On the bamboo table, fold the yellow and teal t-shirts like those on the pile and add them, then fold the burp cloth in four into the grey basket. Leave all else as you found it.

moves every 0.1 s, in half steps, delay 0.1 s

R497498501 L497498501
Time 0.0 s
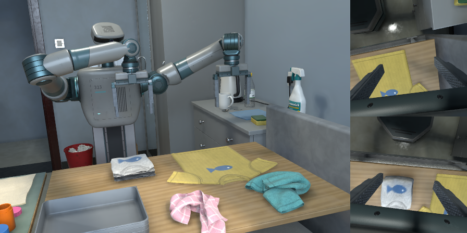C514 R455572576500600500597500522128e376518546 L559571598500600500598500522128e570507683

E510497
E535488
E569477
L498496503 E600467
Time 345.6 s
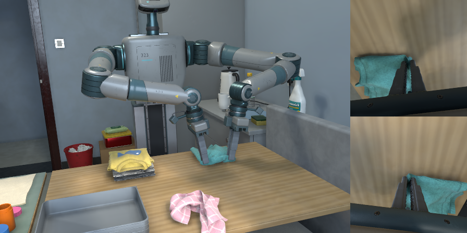C514 R524617549518598504478500598009e429532538 L549616555483598496522500402010e622532613

R497502508
R497502508500500500500 L497504509
hold
L497504508500500500490
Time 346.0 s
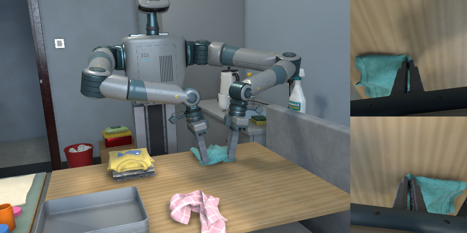C514 R524617550519598504478500598006e429532538 L549616555483598496522500402006e622532614

hold
hold
hold
R496486505 L498488506503500499500
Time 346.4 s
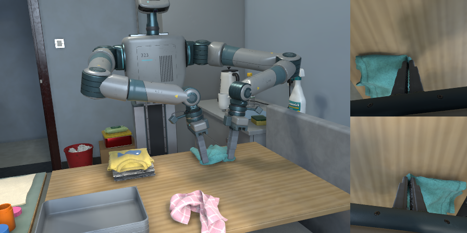C514 R524617550519598504478500598006e429532538 L548616556483598496522500402004e622532614

R493466508 L499470510
R493438514 L498442516
R490416522 L498420523
R491404531 L493404532
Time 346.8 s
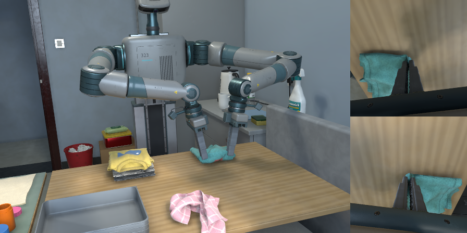C514 R523611551519598504478500598006e428529537 L549611557483598497522500403004e623531614

R489398536 L492400535
R490398535e499436496 L490398535e506470508
R490396528e501432498 L492398529e505446504
R491396518 L491396518
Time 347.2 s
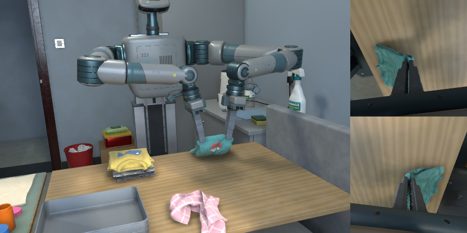C514 R522595557519598504478500598006e427520536 L548596562483598496522500403004e625524617

R488396509 L487394506
R482396498 L482394498
R475396491 L474396491
R463402485 L461404484
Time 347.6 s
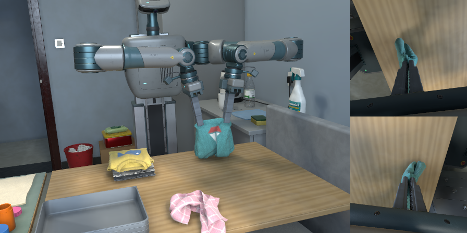C514 R520579558519598504478500598006e425510536 L546579563483598496522500403004e626515617

R451410476501498503500 L449412476
R437426467501496503500e435460503 L435426468501498498500
R425440459e427468504 L427438461501496498500
R417452452500496500500 L418452456
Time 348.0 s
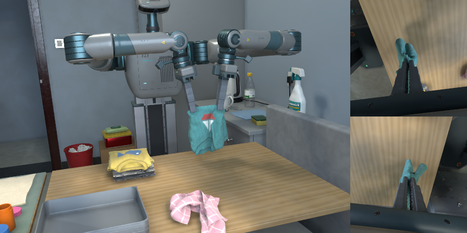C514 R513565553518598504477500597006e418501537 L538566559483599497523501403004e621508609

R414460448500496500500 L415462453500496500500e435470426
R412468448500496500500 L411468452
R411474447500496500500 L411474452497496501500
R409480446 L410480449
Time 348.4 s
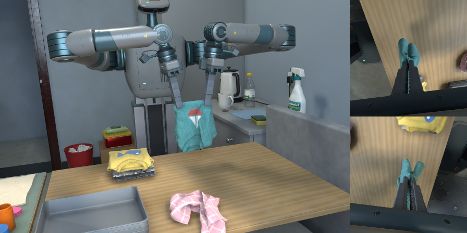C514 R500559545518598505475500597006e404499538 L525560551484599497524501403004e610502597

R409484446498498499500 L410486449
R409490446496498499500e415506519 L408490448496498499500
R407492446496498501500e416504521 L408494448494498498500
R407494446494500500500e422504523 L408494448492498499500
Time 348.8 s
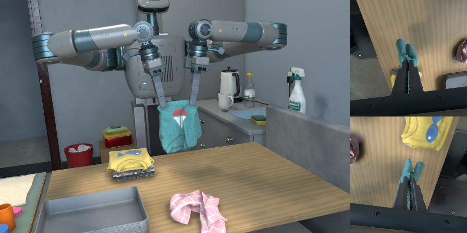C514 R485557536519598504474501596006e390500540 L511558543484599496526500403004e598500586

R407494446494500500500e421510525 L408496448
R409496446492500499500e425512526 L409496446492500499500
R409496446e426510529 L409496446492500499500
R409496446494500500500 L409498446492500499500
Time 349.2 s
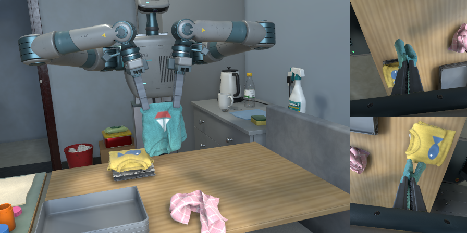C514 R471557527519598501473504596006e377500544 L496557534485599493526497404004e584498577

R409496446494500500500 L409498446492500499500e406492460
R411496447492500499500 L411498447492500499500
R412496448492500499500 L412498448492500499500
R424498456 L424498456
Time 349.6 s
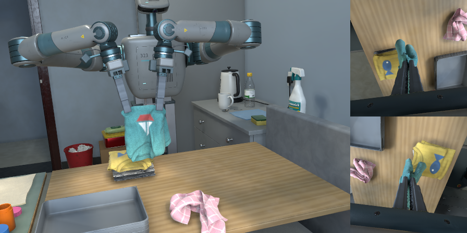C514 R456556518520598498473508596006e365502549 L481557525486598489526493404004e569497571

R440498466 L441498464494500500500
R464498481496500501500 L465498479
R484496490
R496496499 L496496499
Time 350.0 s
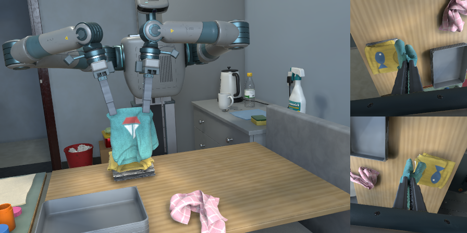C514 R447556512521598496473510596006e358503553 L472557519486598487526491404004e558497567

hold
hold
hold
hold
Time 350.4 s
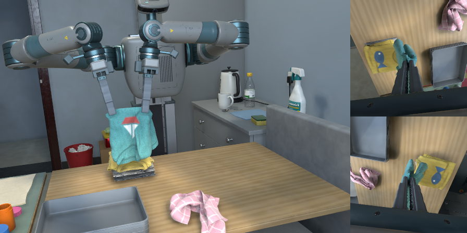C514 R446556512520598495473511596006e358504553 L472557519486598486526490404004e557497567

hold
R503496503501500498500 L503498503
R505496504 L505498504
hold
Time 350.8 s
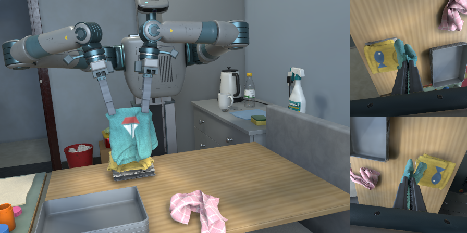C514 R446556512521598495473511596006e358504553 L472557519486598486526490404004e557497567

hold
R503498503
hold
hold
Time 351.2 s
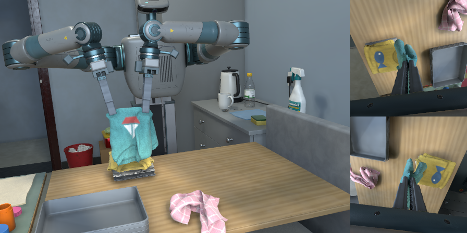C514 R447556512521598495473510596006e358504553 L472557519486598486526490404004e557497567

R503502499494500500500 L503500499494500498500
R503508492486500497500 L504504495487500495500
R501518485477502494500 L505514487475498493500
R500526483469500491500 L506522483467498491500
